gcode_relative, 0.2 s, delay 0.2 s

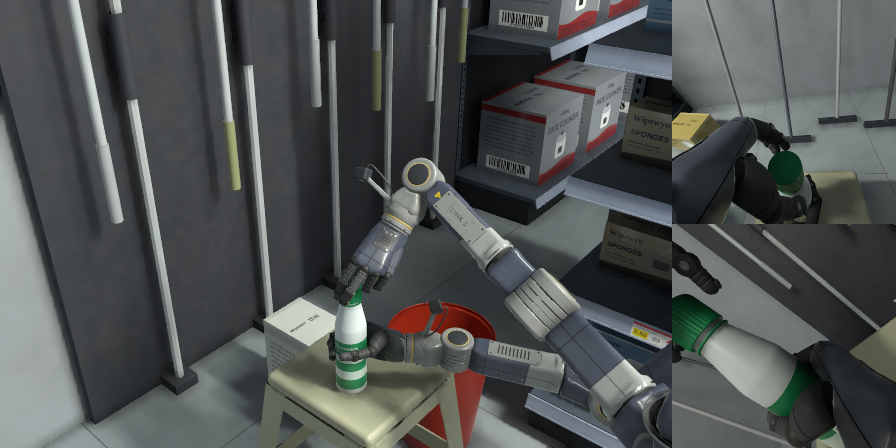R 691 241 566, 23 97 5, 97 -23 1, 21, tips 15 22 122, 22 62 124, 4 54 123, -12 59 120, -28 73 109. L 682 208 701, 40 14 -91, 34 -94 1, 61, tips 15 -10 124, 23 -84 126, 6 -87 125, -10 -40 62, -22 -39 56. Camera -23 996 1415, 60 -64 -48, -74 -67 -2

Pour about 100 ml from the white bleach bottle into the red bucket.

T1 G91 G1 X-1.7 Y0.5 Z0.0 A-0.1 B0.0 C1.8 S6.3
T2 G91 G1 X-0.2 Y0.2 Z-0.6 A0.1 B0.0 C-9.3 S58.2
T2 M100 (ring) 0.0 -0.5 1.1
T2 M100 (little) 0.0 -0.3 1.0
